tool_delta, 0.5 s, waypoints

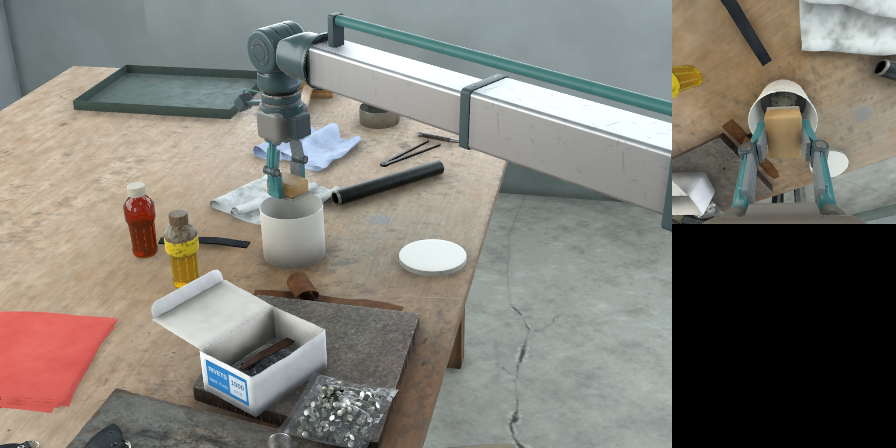R -108 653 1447, 0 100 0, 67 0 74, 39. Camera 780, -2 45 89, 100 4 0

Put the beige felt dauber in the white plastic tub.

R499498536500500500491
